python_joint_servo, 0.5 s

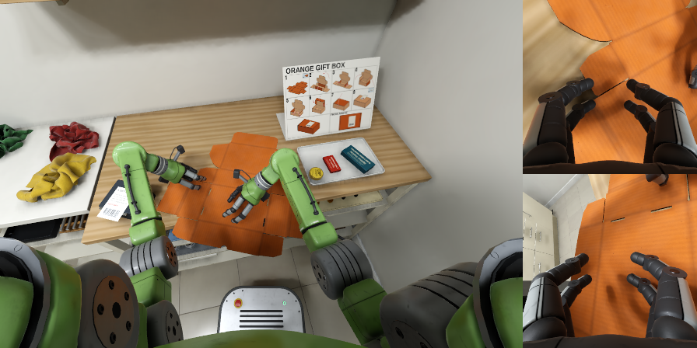R joints -19 -20 77 36 86 -118 76, 399 101 921, -28 66 -69, 90 -7 -43, 59, tips 18 -38 146, 18 38 146, -18 34 146, -18 -37 146. L joints 24 -9 59 54 77 -126 78, 532 253 911, 23 -48 -85, -67 -71 22, 46, tips 18 31 147, 18 -31 147, -18 -30 147, -18 31 147. Torso joints 747. Base. Head 0 56. Camera 103 0 1582, 56 0 -83, 0 -100 0
right.servo_j([-0.327, -0.341, 1.340, 0.632, 1.496, -2.053, 1.323])
right.gripper.move(0.059)
right.move_thumb(0.018, -0.038, 0.146)
right.move_index(0.018, 0.038, 0.146)
right.move_middle(-0.018, 0.034, 0.146)
right.move_ring(-0.018, -0.037, 0.146)
left.servo_j([0.421, -0.160, 1.026, 0.949, 1.344, -2.191, 1.354])
left.gripper.move(0.046)
left.move_thumb(0.018, 0.031, 0.147)
left.move_index(0.018, -0.031, 0.147)
left.move_middle(-0.018, -0.030, 0.147)
left.move_ring(-0.018, 0.031, 0.147)
torso.move(0.747)
base.move(0.000, 0.000, 0.000)
head.move(0.001, 0.977)

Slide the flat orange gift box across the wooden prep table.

right.servo_j([-0.326, -0.337, 1.336, 0.630, 1.495, -2.052, 1.321])
right.move_index(0.018, 0.037, 0.147)
right.move_middle(-0.018, 0.041, 0.147)
right.move_ring(-0.018, -0.037, 0.147)
left.servo_j([0.509, -0.301, 1.113, 1.006, 1.409, -2.285, 1.346])
left.gripper.move(0.047)
left.move_middle(-0.018, -0.032, 0.147)
